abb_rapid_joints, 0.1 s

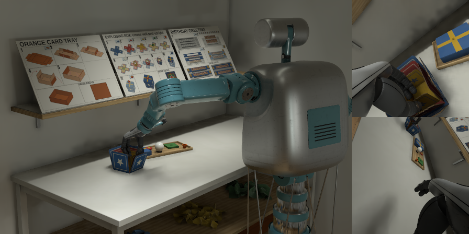R joints 26 52 -15 129 -111 82 156, 416 -241 124, 14 -12 -98, 43 90 -5, 96, tips 15 -27 114, 21 121 115, 4 121 115. L joints 25 94 -45 115 37 -49 82, 425 508 64, 1 2 -100, -85 -52 -2, 16, tips 15 -31 124, 20 -63 125, 5 -61 125. Torso joints 283. Base. Camera -1413 1514 740, 81 -54 -24, -55 -83 1
T_ROB_R: MoveAbsJ [26.4,52.3,-14.5,129.1,-111.5,81.9,156.4], vmax, fine, tool0;
T_ROB_R: g_MoveTo 96.0;
T_ROB_R: Set_thumb [14.8,-27.4,114.3];
T_ROB_R: Set_index [20.8,121.1,114.6];
T_ROB_R: Set_middle [3.8,121.4,115.5];
T_ROB_L: MoveAbsJ [24.9,94.3,-44.9,115.5,37.4,-49.1,82.1], vmax, fine, tool0;
T_ROB_L: g_MoveTo 16.4;
T_ROB_L: Set_thumb [15.1,-30.8,124.0];
T_ROB_L: Set_index [20.5,-63.1,125.2];
T_ROB_L: Set_middle [4.7,-61.2,125.5];
Set_torso [282.6];
Set_base [0.0,0.0,0.0];

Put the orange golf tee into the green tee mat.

T_ROB_R: MoveAbsJ [26.3,52.3,-14.5,129.2,-111.5,81.9,156.4], vmax, fine, tool0;
T_ROB_R: Set_thumb [14.2,-28.0,114.0];
T_ROB_R: Set_index [20.7,121.2,114.5];
T_ROB_R: Set_middle [3.8,121.6,115.7];
T_ROB_L: MoveAbsJ [26.0,96.4,-43.6,116.9,40.5,-50.2,81.1], vmax, fine, tool0;
T_ROB_L: g_MoveTo 14.6;
T_ROB_L: Set_thumb [15.1,-31.8,124.1];
T_ROB_L: Set_index [21.5,-61.7,125.2];
T_ROB_L: Set_middle [3.8,-60.9,125.4];
Set_base [0.0,-0.1,0.0];
